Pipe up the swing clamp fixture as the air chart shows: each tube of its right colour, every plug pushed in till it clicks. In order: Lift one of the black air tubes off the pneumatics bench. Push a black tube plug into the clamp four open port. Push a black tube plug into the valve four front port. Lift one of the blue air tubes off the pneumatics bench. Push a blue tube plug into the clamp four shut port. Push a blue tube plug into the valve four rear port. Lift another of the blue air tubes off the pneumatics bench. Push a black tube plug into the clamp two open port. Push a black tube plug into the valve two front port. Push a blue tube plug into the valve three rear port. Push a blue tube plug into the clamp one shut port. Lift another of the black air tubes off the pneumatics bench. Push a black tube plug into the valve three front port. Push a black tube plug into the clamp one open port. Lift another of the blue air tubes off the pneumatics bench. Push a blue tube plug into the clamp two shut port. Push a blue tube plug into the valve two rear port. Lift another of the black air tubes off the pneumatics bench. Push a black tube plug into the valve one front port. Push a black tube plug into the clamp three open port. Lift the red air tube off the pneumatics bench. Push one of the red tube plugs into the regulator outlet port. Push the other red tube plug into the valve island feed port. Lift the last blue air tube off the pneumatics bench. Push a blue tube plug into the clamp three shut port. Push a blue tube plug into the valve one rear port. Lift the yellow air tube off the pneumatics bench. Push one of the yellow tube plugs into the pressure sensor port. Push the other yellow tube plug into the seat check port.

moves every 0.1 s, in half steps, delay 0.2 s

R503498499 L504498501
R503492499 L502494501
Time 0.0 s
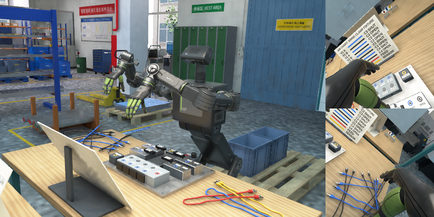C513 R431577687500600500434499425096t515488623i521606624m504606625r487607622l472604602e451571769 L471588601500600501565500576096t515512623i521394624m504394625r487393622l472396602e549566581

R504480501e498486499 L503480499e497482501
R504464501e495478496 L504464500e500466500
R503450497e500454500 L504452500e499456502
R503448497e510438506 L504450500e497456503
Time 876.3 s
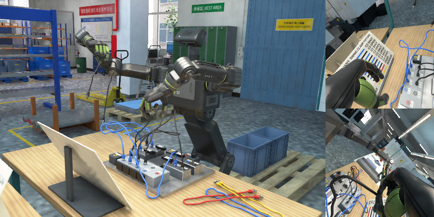C513 R425527638527586457573453451000t517534607i519549608m506545563r490543556l478542551e426543714 L493571532500597524600500499035t515478624i523428625m507428625r490460566l478461560e573537566

R526436450490510494500e512464464
R524442454491508495500
R522450461491508495500
R516460470493506497500
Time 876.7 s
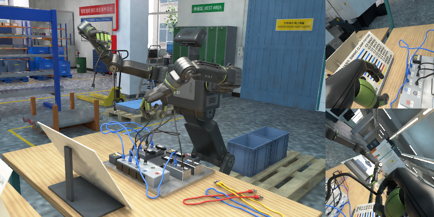C513 R431511626528581449567445450000t517534607i519549608m506545563r490543556l478542551e428536706 L493571532500597524600500499035t515478624i523428625m507428625r490460566l478461560e573537566

R512470481494504498500
R507484492
R502494501498502499500
R500498504
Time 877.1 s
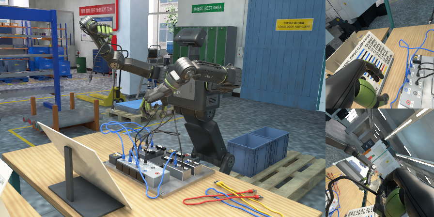C513 R433506621528579446565443450000t517534607i519549608m506545563r490543556l478542551e430533702 L493571531500597524600500499035t515478624i523428625m507428625r490460566l478461560e573537566

hold
hold
hold
hold
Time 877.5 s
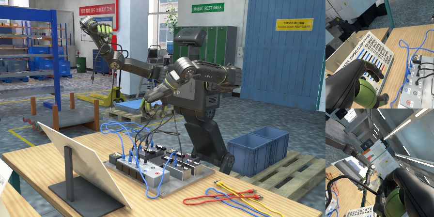C513 R432506622528579446565442450000t517534607i519549608m506545563r490543556l478542551e430533703 L493571532500597524600500498035t515478624i523428625m507428625r490460566l478461560e573537566

hold
hold
hold
hold
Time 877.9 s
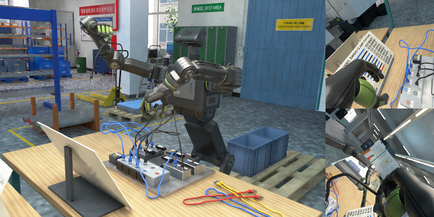C513 R432506622528579446565443450000t517534607i519549608m506545563r490543556l478542551e430533703 L493571532500597524600500499035t515478624i523428625m507428625r490460566l478461560e573537566

hold
hold
hold
hold
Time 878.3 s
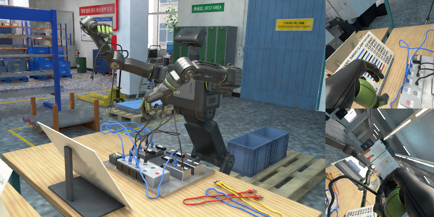C513 R432506622528579446565443450000t517534607i519549608m506545563r490543556l478542551e430533703 L493571532500597524600500499035t515478624i523428625m507428625r490460566l478461560e573537566

hold
hold
hold
hold
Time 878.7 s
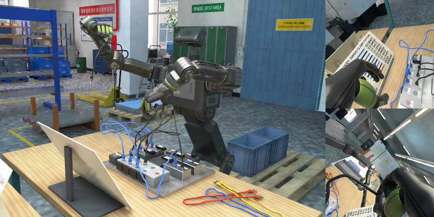C513 R432506622528579446565443450000t517534607i519549608m506545563r490543556l478542551e430533703 L493571532500597524600500499035t515478624i523428625m507428625r490460566l478461560e573537566

hold
hold
hold
hold
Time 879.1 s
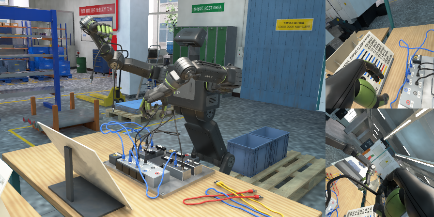C513 R432506622528579446565443450000t517534607i519549608m506545563r490543556l478542551e430533703 L493571532500597524600500499035t515478624i523428625m507428625r490460566l478461560e573537566

hold
hold
hold
hold
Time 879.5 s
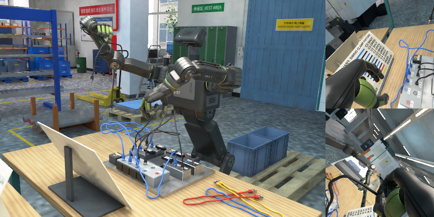C513 R432506622528579446565443450000t517534607i519549608m506545563r490543556l478542551e430533703 L493571532500597524600500499035t515478624i523428625m507428625r490460566l478461560e573537566

hold
hold
hold
hold
